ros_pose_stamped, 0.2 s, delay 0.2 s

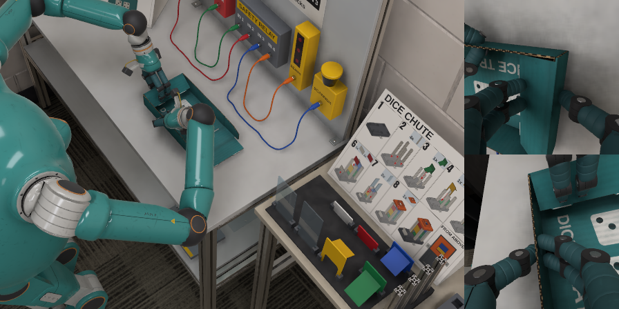R 468 49 34, -10 71 -70, 98 -4 -18, 0, tips 0 -8 144, 12 3 145, -12 7 145. L 509 141 37, 5 -37 -93, -5 93 -37, 33, tips 0 26 145, 12 -24 146, -12 -24 146. Base. Camera -88 -1018 1527, 35 46 -81, 82 -58 3
right_pose: {position: {x: 0.4677, y: 0.0495, z: 0.0336}, orientation: {x: -0.689, y: -0.614, z: -0.215, w: 0.320}}
right_gripper: {position: 0.0000}
right_thumb: {thumb_x: 0.0000, thumb_y: -0.0082, thumb_z: 0.1436}
right_index: {index_x: 0.0115, index_y: 0.0027, index_z: 0.1449}
right_middle: {middle_x: -0.0115, middle_y: 0.0074, middle_z: 0.1451}
left_pose: {position: {x: 0.5086, y: 0.1405, z: 0.0367}, orientation: {x: -0.029, y: 0.981, z: -0.190, w: 0.019}}
left_gripper: {position: 0.0330}
left_thumb: {thumb_x: 0.0000, thumb_y: 0.0263, thumb_z: 0.1448}
left_index: {index_x: 0.0115, index_y: -0.0239, index_z: 0.1461}
left_middle: {middle_x: -0.0115, middle_y: -0.0236, middle_z: 0.1461}
base: {forward: 0.0000, left: 0.0000, turn_left: 0.000}

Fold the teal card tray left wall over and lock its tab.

right_pose: {position: {x: 0.4664, y: 0.0496, z: 0.0286}, orientation: {x: -0.690, y: -0.613, z: -0.210, w: 0.321}}
right_thumb: {thumb_x: 0.0000, thumb_y: 0.0133, thumb_z: 0.1306}
right_index: {index_x: 0.0115, index_y: -0.0152, index_z: 0.1353}
right_middle: {middle_x: -0.0115, middle_y: -0.0102, middle_z: 0.1361}
left_pose: {position: {x: 0.5090, y: 0.1388, z: 0.0279}, orientation: {x: -0.028, y: 0.989, z: -0.146, w: 0.017}}
left_gripper: {position: 0.0170}
left_thumb: {thumb_x: 0.0000, thumb_y: 0.0215, thumb_z: 0.1444}
left_index: {index_x: 0.0115, index_y: -0.0225, index_z: 0.1461}
left_middle: {middle_x: -0.0115, middle_y: -0.0225, middle_z: 0.1461}
base: {forward: 0.0000, left: -0.0001, turn_left: 0.000}
